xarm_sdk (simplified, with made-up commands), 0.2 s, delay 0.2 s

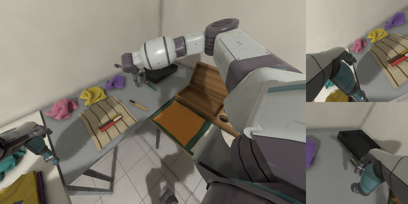R 722 -442 905, 0 0 -100, 35 -94 0, 34, tips 21 31 153, 30 85 155, 6 86 155. L 561 127 1007, 1 0 -100, -100 0 -1, 119, tips 22 14 152, 30 -130 154, 6 -130 154. Base. Head -45 48. Camera 186 -56 1406, 47 -47 -74, -71 -71 0
right.set_servo_cartesian([721.8, -441.8, 905.5, -179.8, 0.0, 20.4])
right.set_gripper_position(244)
right.move_thumb(21.5, 30.7, 153.5)
right.move_index(30.1, 85.0, 154.5)
right.move_middle(5.5, 85.6, 154.7)
left.set_servo_cartesian([560.6, 127.4, 1006.6, -179.6, -0.1, -90.2])
left.set_gripper_position(850)
left.move_thumb(21.6, 13.6, 151.9)
left.move_index(29.9, -129.6, 153.6)
left.move_middle(5.8, -130.2, 154.5)
base.move(0.0, 0.0, 0.0)
head.move(-44.9, 48.1)

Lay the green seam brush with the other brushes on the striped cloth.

right.set_servo_cartesian([729.7, -512.1, 885.6, -180.0, -0.1, 6.4])
right.move_thumb(21.3, 30.9, 153.4)
right.move_index(30.0, 84.3, 154.7)
right.move_middle(5.5, 85.7, 154.6)
left.set_servo_cartesian([560.6, 127.6, 1005.9, -179.7, -0.1, -90.2])
base.move(-0.1, 0.0, 0.0)
